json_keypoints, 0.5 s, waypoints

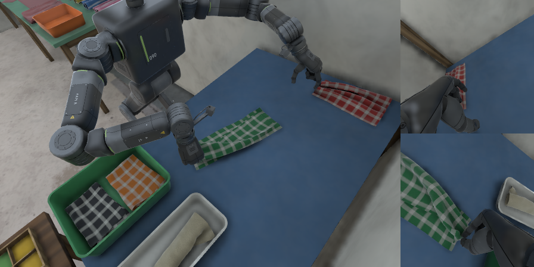R 397 -198 64, -56 16 -81, 78 -22 -58, 0, tips 15 36 125, 17 51 125, 6 45 64, -10 42 57, -22 41 52. L 569 314 106, 0 0 -100, -98 -18 0, 48, tips 15 -4 124, 15 -89 125, 6 -44 74, -10 -41 66, -21 -39 59. Base. Camera 778 -454 740, -48 39 -79, 74 66 -12
{"right": {"points": [464.5, -217.0, 161.4, 389.4, -195.7, 69.6, 405.1, -200.2, 58.0], "thumb": [14.7, 35.7, 124.9], "index": [16.7, 50.9, 125.4], "middle": [6.0, 44.6, 64.5], "ring": [-9.9, 42.1, 57.2], "little": [-21.8, 41.3, 52.3]}, "left": {"points": [569.1, 313.9, 226.5, 535.7, 307.9, 106.5, 602.2, 319.8, 106.5], "thumb": [14.7, -3.9, 124.5], "index": [15.1, -89.3, 125.2], "middle": [6.4, -43.8, 74.4], "ring": [-10.0, -40.5, 66.1], "little": [-21.3, -39.3, 59.2]}, "base": [0.0, 0.0, 0.000]}

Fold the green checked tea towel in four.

{"right": {"points": [465.0, -209.5, 203.0, 421.5, -197.2, 91.3, 439.8, -202.5, 85.4], "thumb": [15.6, 45.1, 122.2], "index": [17.6, 43.2, 122.7], "middle": [6.0, 44.6, 64.4], "ring": [-10.0, 41.6, 57.8], "little": [-21.1, 41.1, 52.6]}, "left": {"points": [569.1, 313.9, 226.5, 535.6, 307.9, 106.5, 602.4, 319.8, 106.4], "thumb": [14.9, -3.8, 124.1], "index": [14.7, -89.5, 125.4], "middle": [5.7, -43.3, 74.8], "ring": [-10.2, -39.9, 65.9], "little": [-21.9, -40.0, 58.5]}, "base": [0.0, -0.1, 0.000]}
